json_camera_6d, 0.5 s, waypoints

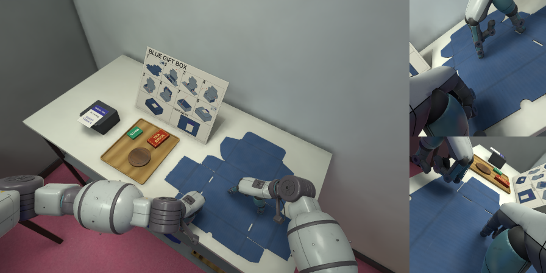R 155 248 909, -8 59 81, -81 -50 29, 82, tips 21 -14 151, 21 123 155, 8 54 93. L -50 293 859, -11 64 76, -53 60 -59, 5, tips 24 -24 133, 30 -44 90, 8 -55 93. Camera 883, 7 -60 -80
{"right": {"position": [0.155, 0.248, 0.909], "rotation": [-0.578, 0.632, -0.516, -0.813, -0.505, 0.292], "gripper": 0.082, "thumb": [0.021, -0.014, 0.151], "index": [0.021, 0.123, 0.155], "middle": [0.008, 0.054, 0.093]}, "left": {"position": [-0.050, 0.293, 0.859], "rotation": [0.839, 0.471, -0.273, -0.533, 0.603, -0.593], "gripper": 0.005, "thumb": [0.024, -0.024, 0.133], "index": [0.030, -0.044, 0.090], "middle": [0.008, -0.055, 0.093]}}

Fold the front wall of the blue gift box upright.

{"right": {"position": [0.157, 0.262, 0.925], "rotation": [-0.580, 0.628, -0.519, -0.812, -0.501, 0.300], "gripper": 0.067, "thumb": [0.020, -0.004, 0.153], "index": [0.023, 0.109, 0.158], "middle": [0.008, 0.054, 0.093]}, "left": {"position": [-0.047, 0.301, 0.875], "rotation": [0.839, 0.472, -0.273, -0.532, 0.601, -0.596], "gripper": 0.005, "thumb": [0.024, -0.024, 0.133], "index": [0.030, -0.044, 0.090], "middle": [0.008, -0.054, 0.094]}}
